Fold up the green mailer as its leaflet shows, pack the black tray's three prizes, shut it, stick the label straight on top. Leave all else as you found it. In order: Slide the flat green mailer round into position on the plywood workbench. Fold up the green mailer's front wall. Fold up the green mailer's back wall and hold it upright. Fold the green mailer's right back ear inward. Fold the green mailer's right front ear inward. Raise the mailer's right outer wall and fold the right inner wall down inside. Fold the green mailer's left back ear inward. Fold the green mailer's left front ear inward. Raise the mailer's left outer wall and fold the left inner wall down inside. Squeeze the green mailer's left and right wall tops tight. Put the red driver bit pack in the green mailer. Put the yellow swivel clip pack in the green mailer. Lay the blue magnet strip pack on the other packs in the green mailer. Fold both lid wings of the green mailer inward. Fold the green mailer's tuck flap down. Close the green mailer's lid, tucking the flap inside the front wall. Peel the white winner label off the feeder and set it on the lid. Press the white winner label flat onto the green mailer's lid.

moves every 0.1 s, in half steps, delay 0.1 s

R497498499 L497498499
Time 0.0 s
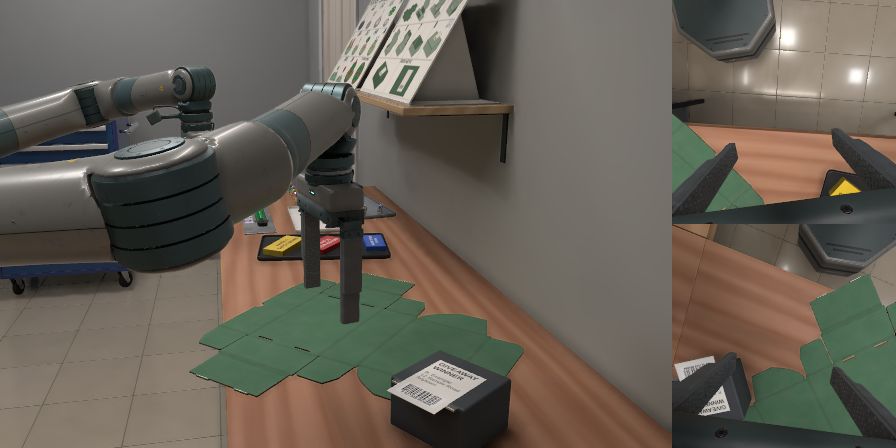C515 R497587456500600500461500592128e462531379 L428584575500600500461500592128e357530619

R497494499 L497494499
R497484499e502488506 L497484499e506488498
R499468498e500472504 L499468498e506470498
R497450499e502454506 L499450498e503456498
R497438499e502450506 L497440499e505450497
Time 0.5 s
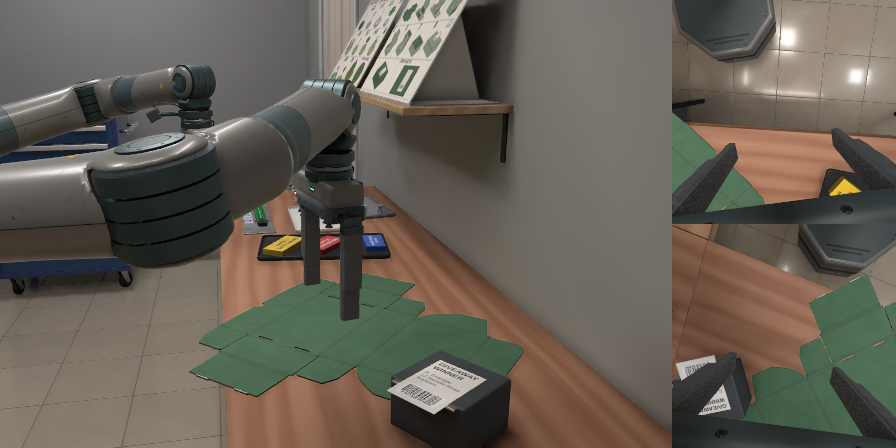C515 R497585456500600500461500592128e462529379 L428582575500600500461500592128e357528619

R497438499e502448506 L497438499e503448498
R499440498e502450506 L497442499e503448498
R499450498e503454505 L499450498e504454500
R499448498e503450505 L499448498e504450500
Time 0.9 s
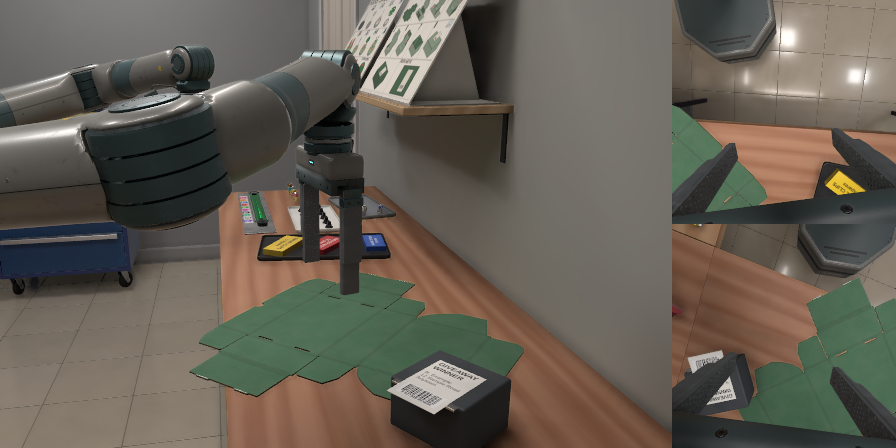C515 R497576456500600500461500592128e462521379 L428573575500600500461500592128e357520619

R497444499e503446505 L499442498e504446500
R497438499e502442506 L497438499e504442500
R497438499e502442506 L497438499e503442498
R497446499e502448506 L497446499e503450498
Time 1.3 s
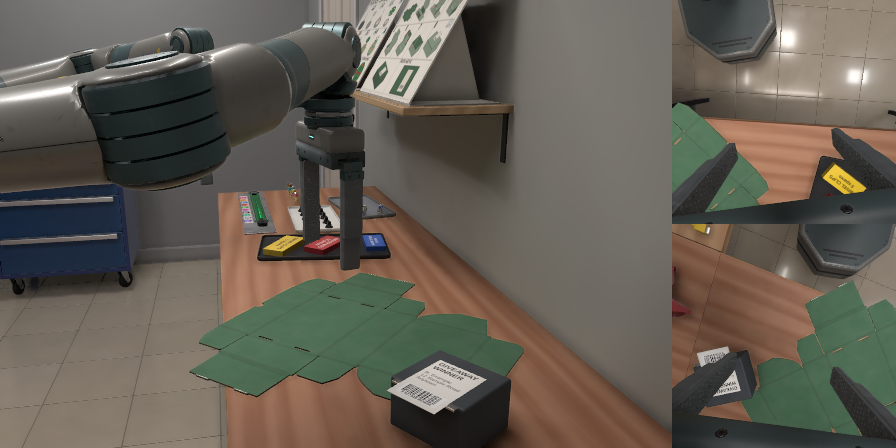C515 R497567456500600500461500592128e462512379 L428564575500600500461500592128e357511619

R497452499e502454506 L497452499e504456500
R499452498e503454505 L497452499e504454500
R499454498e502452503 L497454499e504452500
R497462499e502458503 L497462499e504458500
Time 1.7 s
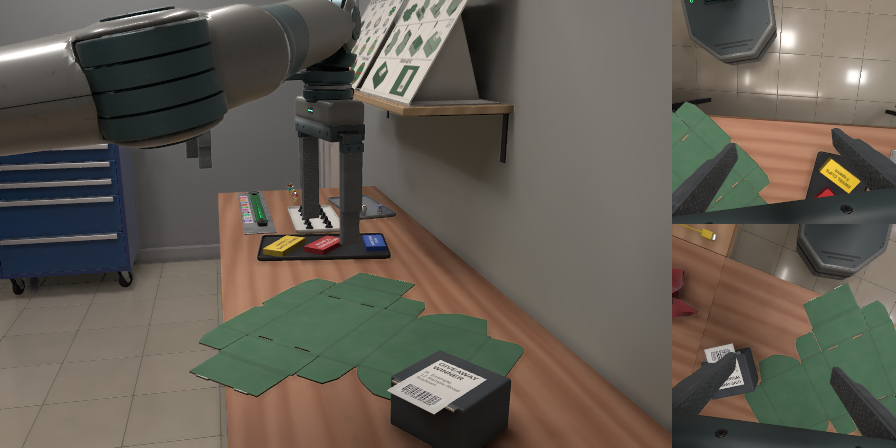C515 R497559456500600500461500592128e462504379 L428556575500600500461500592128e357503619

R497476499
hold
hold
hold
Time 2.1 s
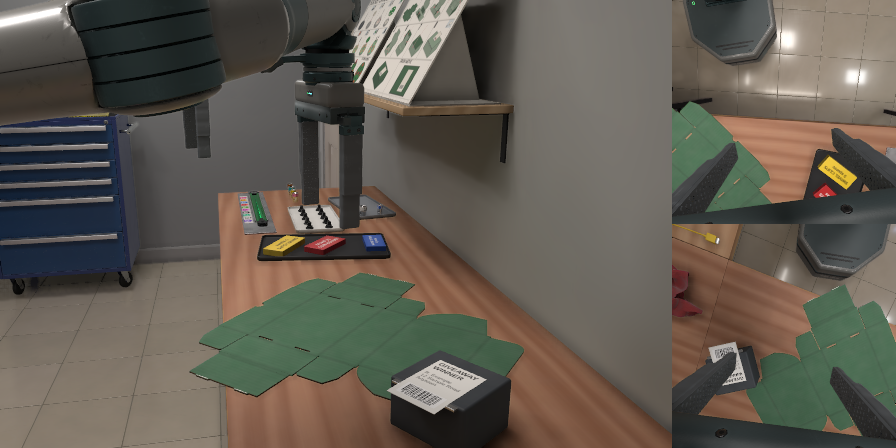C515 R497555456500600500461500592128e462499379 L428552575500600500462500592128e357498619

hold
hold
B500501499
B503506490
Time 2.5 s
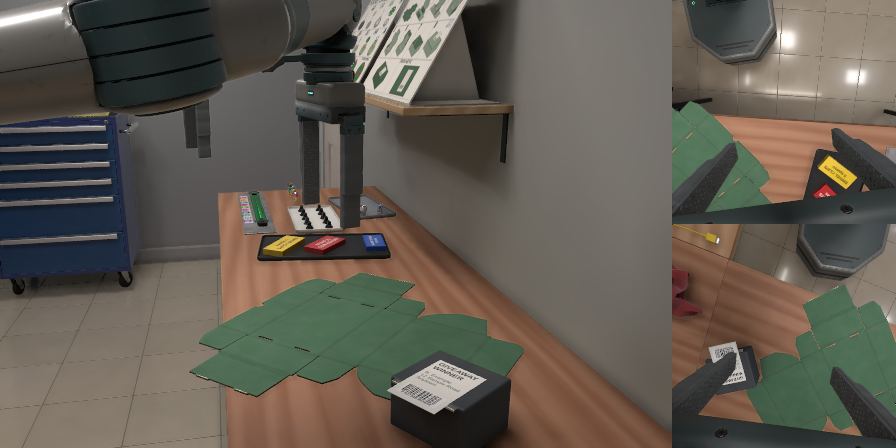C515 R497554456500600500461500592128e462499379 L428552575500600500461500592128e357498619

R497498499 B508515474
B515526458
B519534445
B523539436
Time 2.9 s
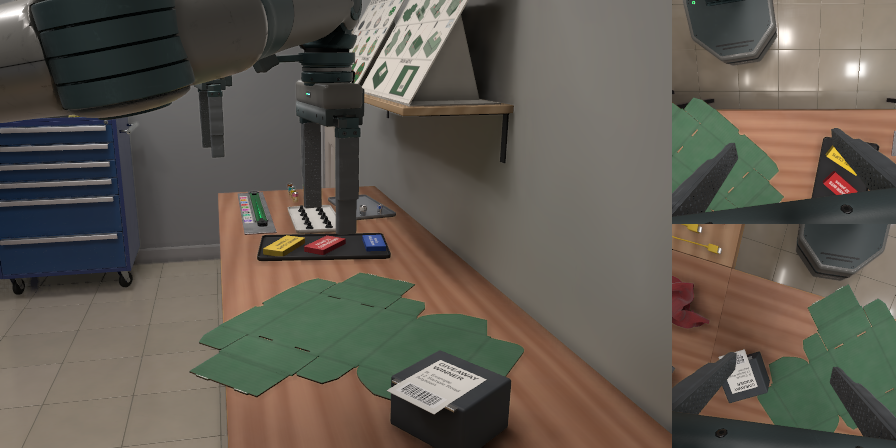C515 R497554448500600500470500595128e456499376 L439551573500600500470500595128e368498623

B524541432
B524541432
B522537437
B519531446
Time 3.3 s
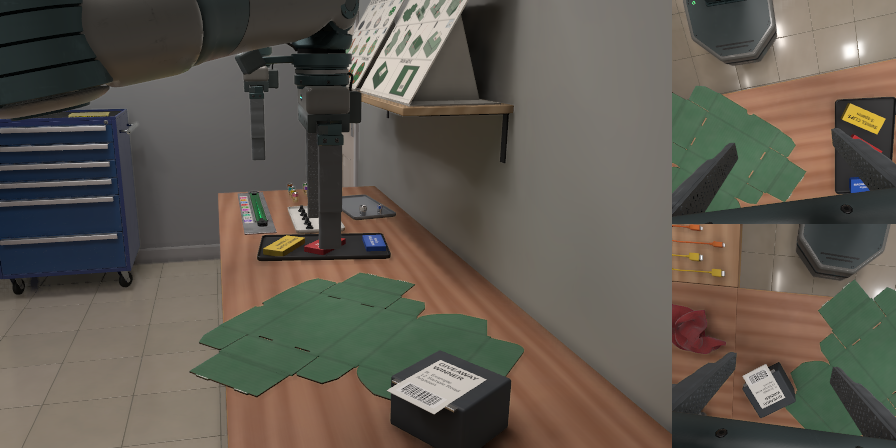C515 R495555434500600500490500599128e441499371 L463552568500600500490500599128e403498630

B513524460
B507514476
hold
hold
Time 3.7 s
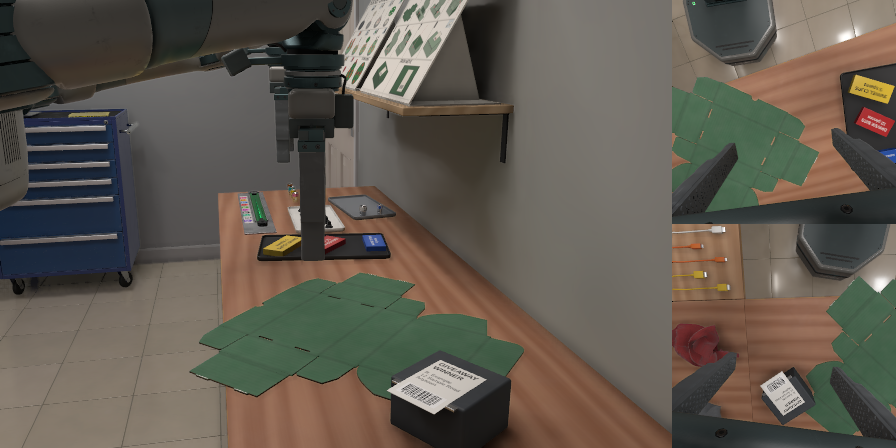C515 R493555426500600500500500600128e430499368 L475552563499600500500500600128e425497631

hold
hold
hold
hold
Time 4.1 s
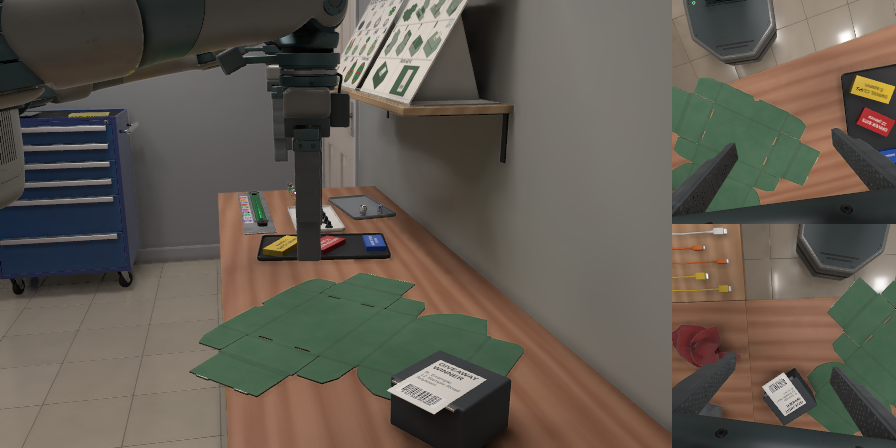C515 R492554425500600500500500600128e430498368 L474552562500600500500500600128e425497630

hold
hold
hold
hold
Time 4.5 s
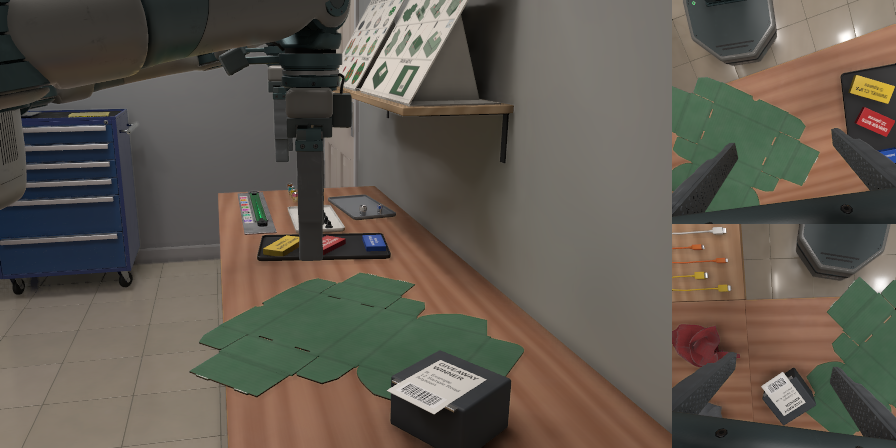C515 R492554426500600500500500600128e430499368 L475552563500600500500500600128e425497631

hold
R478514526493506497460 L524516501497480492460
R459530554488512496460 L552536500493460485460
R435548588482516490460 L587560499488434477460
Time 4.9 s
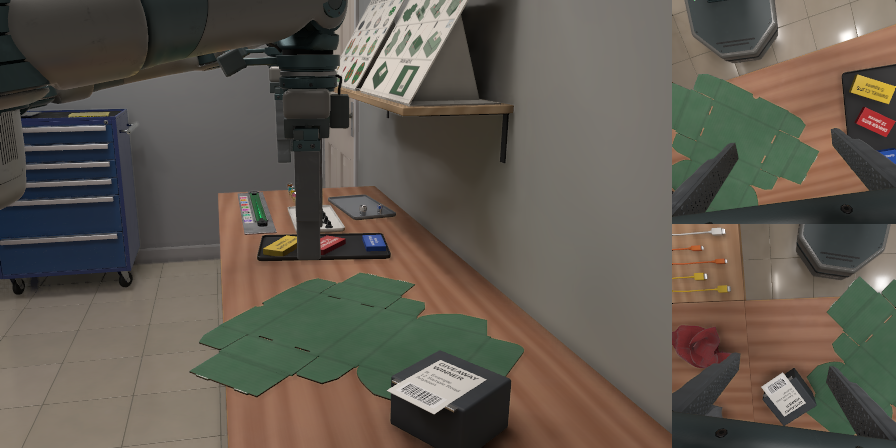C515 R491555427500600499501501600103e430499368 L476553562502600499495501600112e425498631

R422560608481518486460 L610576502483420473460
R413566624486520481460 L621584501477408472460
R408570629491522478460 L624584502473404472460
R406570632498526478460e552526576 L620580500468402475460
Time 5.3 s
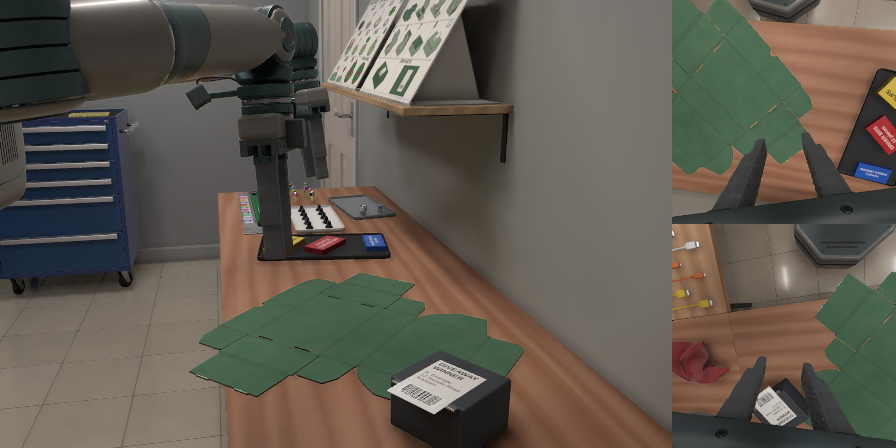C515 R479565444508599488512511599035e435500375 L493565562516599494454513588035e426504630

R404572634505528478480e553528585 L616576500465402477480
R404572636513532480500e552538590 L610574499460404482500e512558485
R404572636520536483500e550554598 L606570499457404484500
R403572639525542487500 L600568498454404491500
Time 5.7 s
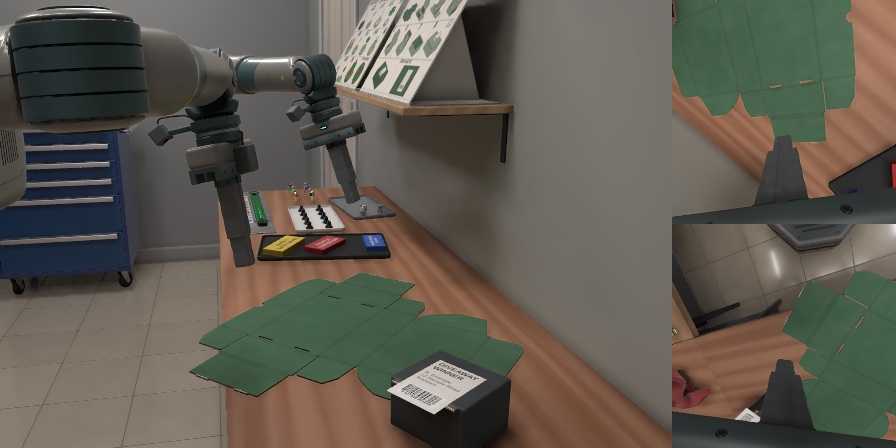C515 R465577466519597488528507596000e444504388 L512577563531594489419533549000e428514629

R402572637530546491500 L593568498452404495500
R402572640535552495500 L587570495451406500500
R399572639536558501500 L580572492450406503500
R399574639536566505500 L574574489450408510500
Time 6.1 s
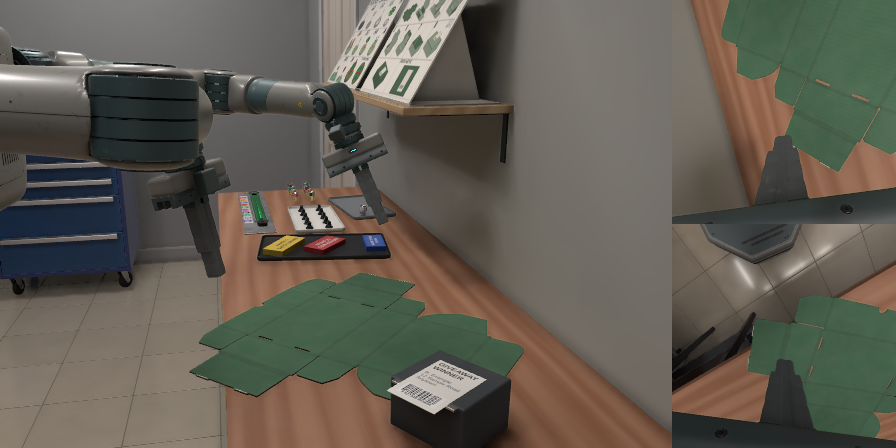C515 R450589488522597497552490585000e451515405 L527589562540590483408539493000e431523625

R401578636534572509500 L565580487449408516500
R416594622528584515500 L556584484449410520500
R434608601521592518500 L547586480452412525500
R465604560512588516500 L535576480459424526500
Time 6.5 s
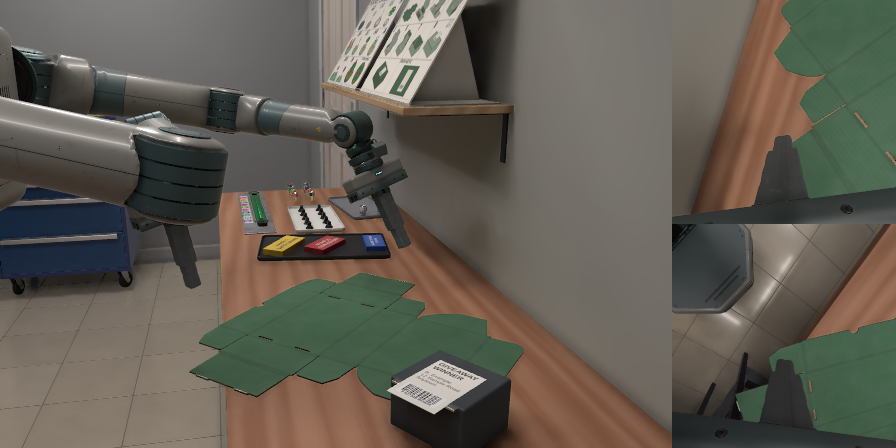C515 R436602509518598506582482555000e453534424 L538602561541589479423521440000e435533617

R489588524504574510500 L523562481470440524500
R503556501500548504500 L512538485482462516500
R504528495 L504518491
R501508497500510500500 L500504496497492502500
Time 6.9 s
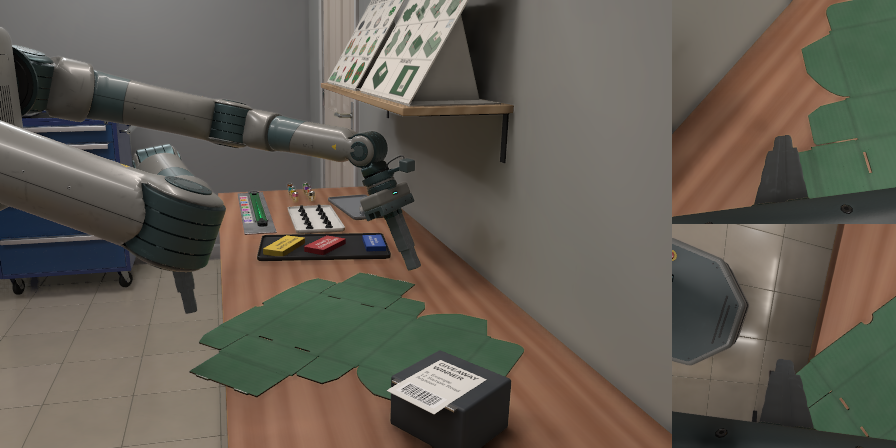C515 R433616514514599502597486520000e450550432 L542612558537590476444501417000e439540608

hold
hold
R499498498
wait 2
R498498497 L496496498
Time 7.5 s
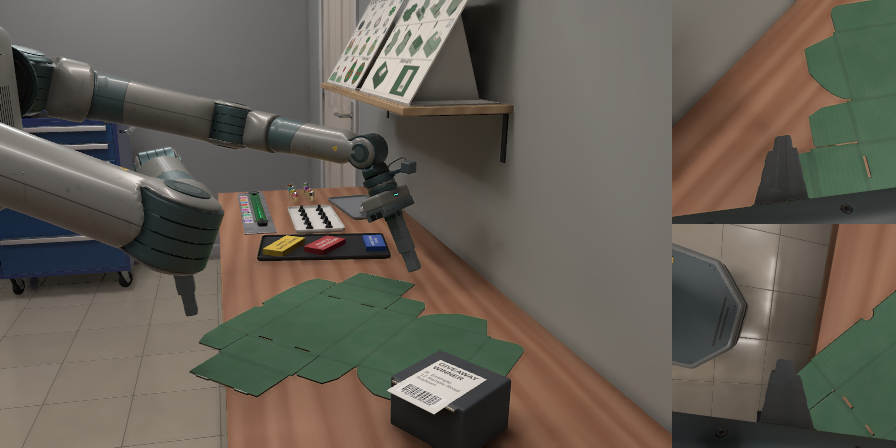C515 R434616514514599502598486517000e449551432 L542612558537590476446500416000e439541608

R498496497 L496494498
L496494498
R498496497
hold
hold
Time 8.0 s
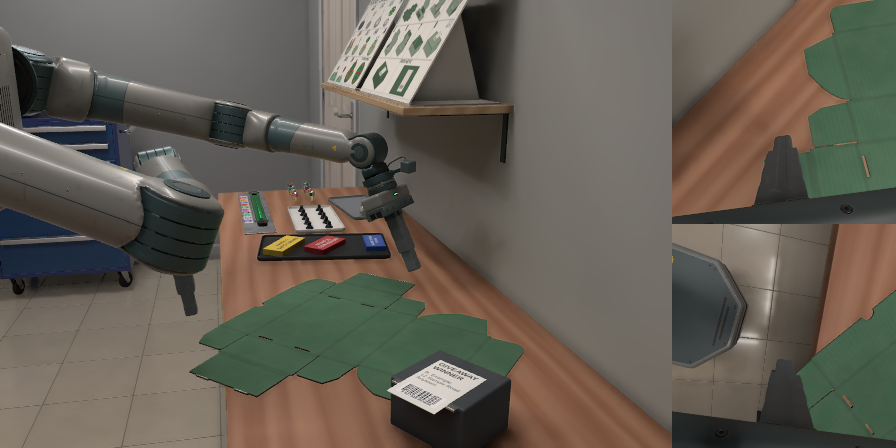C515 R434616514514599502598486517000e449551432 L542612558537590476446500416000e439541608

R503528493 L500526493
R510554489503500501500 L504554488
R513570487 L503570486
R514564489 L502562492
R514546491 L494544499
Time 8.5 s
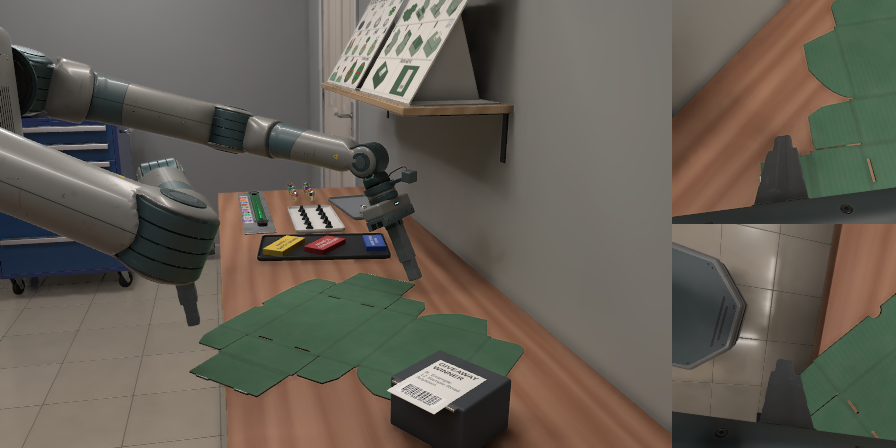C515 R435622513513599503598486517000e448554429 L543618557537590476446500416000e440544605

R511528491 L487526506
R507514484 L472512515500496500500
R503506475 L459510526500490500500
R496502467 L446510534501484502500
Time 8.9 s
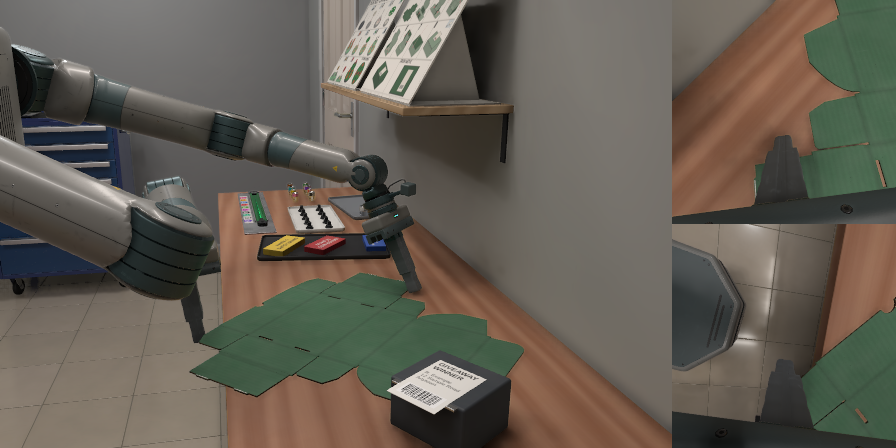C515 R437629511513599503598486517000e446557427 L542623557538589476446500416000e439547605

R489498464 L437510539502480503500
R485498462 L431510541502480503500
R486498459 L430510539502478503500
R486498459 L429510538500478504500e462496552
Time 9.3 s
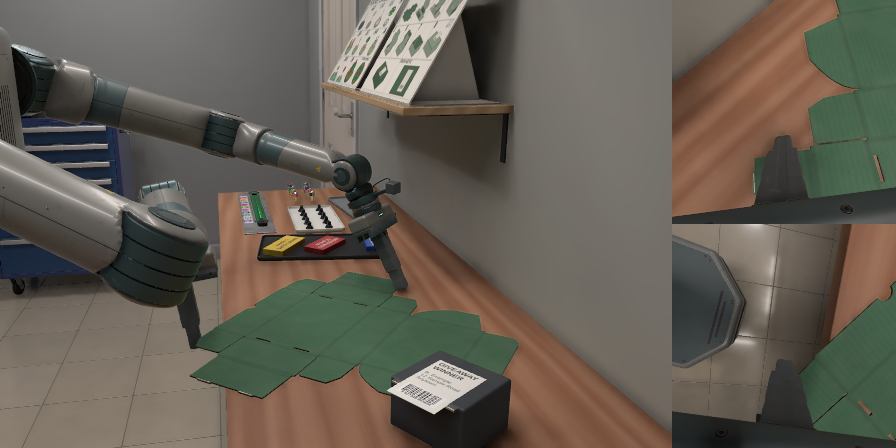C515 R436629506513599503598486517000e445557422 L535623562541589479454500411000e433547615

R488498458 L430510535500478504500
R491498456 L430510532502478506500
R496500455 L431510529503478505500
R500498455 L432510527503476505500
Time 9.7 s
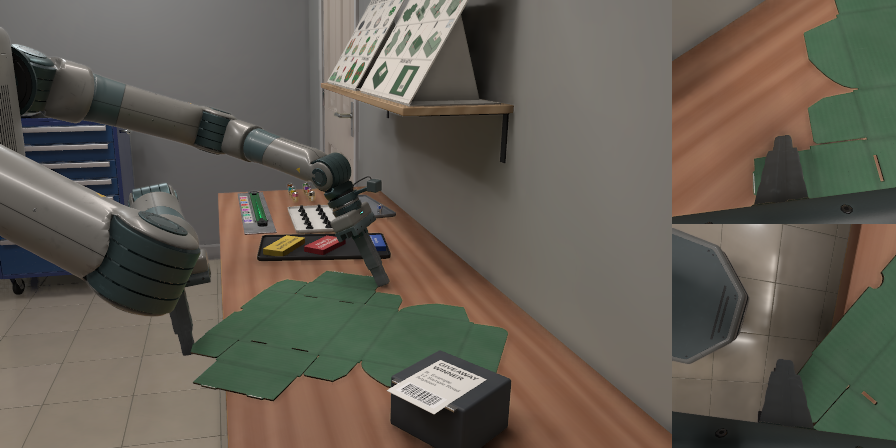C515 R434629500513599503598486517000e444557415 L525623567543589484465500406000e426546623

R504498455 L434510523502476506500
R511498453 L439510520500478504500
R514498451 L442510517500478504500
R518498453 L444510516502478506500
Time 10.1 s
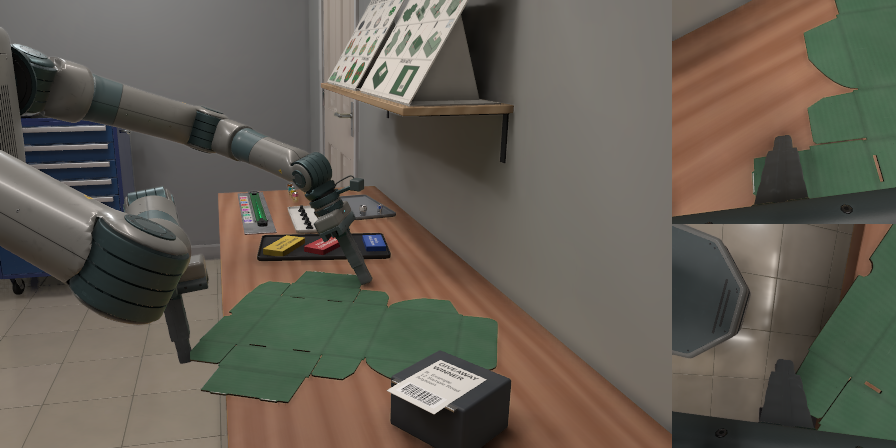C515 R435629493513599503598486517000e443556408 L517623570545589489477500403000e421546629

R520498452 L441510516502478506500
R521498454 L440510514502478506500
R522498456 L441510511502476506500
R523500457 L442510508502476506500
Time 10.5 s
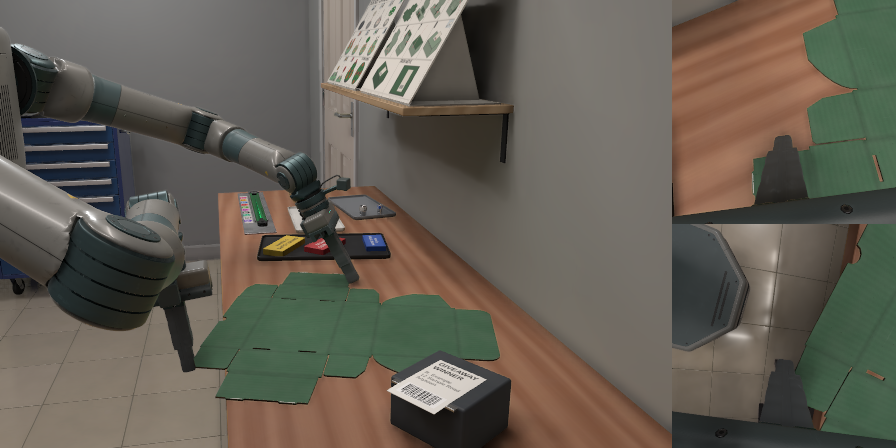C515 R438629485513599503598486517000e441554400 L510623573546589494488500401000e417547633

R524500456 L440510507500476504500
R527500457e490476461 L441510504499478506500
R527498457 L441510504500478507500
R529498460 L442510501500478507500
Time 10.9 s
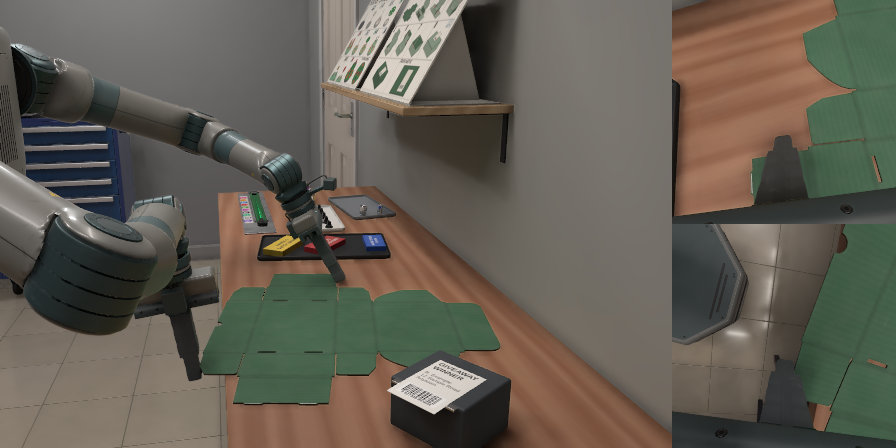C515 R442629478513599503598486517000e439551392 L502623574546589500501500400000e413548635

R529498460 L443510500500478504500e494506502
R526498467 L445510499500480504500
R522498472 L452510499500484504500
R515498483 L461508498500488504500
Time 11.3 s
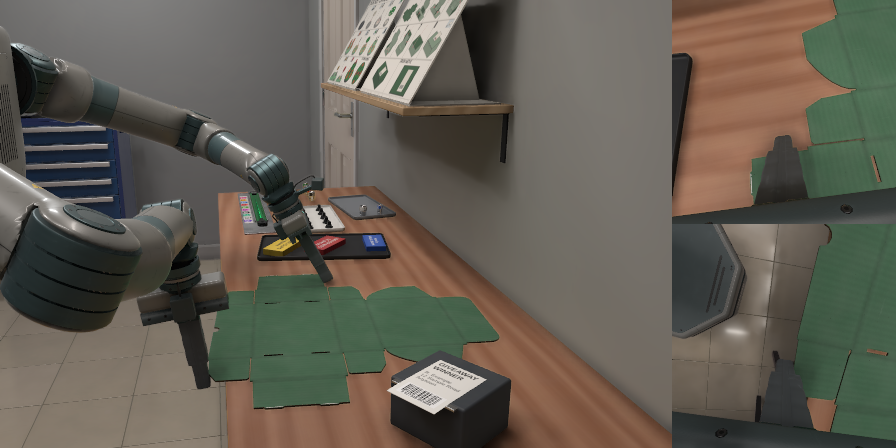C515 R447629472513599503598486517000e437548386 L495623574545589505512500401000e412549636

R506498491 L474504500
R492494495 L483490499
R479490497499500498500 L490470495500500507500
R471480506500500493500 L495438473499500513500
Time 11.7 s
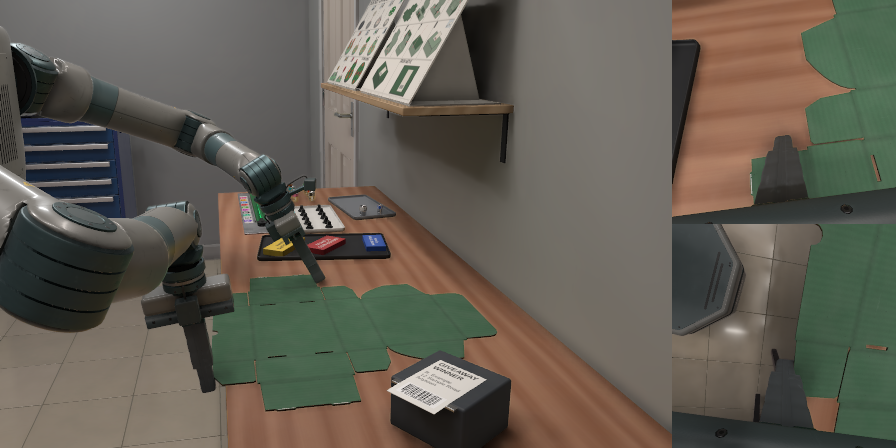C515 R449629470513599503598486517000e436547384 L491623574545589508517500402000e411549636

R468474520501500487500 L500414443497500521500
R466468533503500482500 L499418404495500529500
R466466540503500479500 L498436376495500534540e602478410
R467466545505500478500 L494462355494500535540e607490388
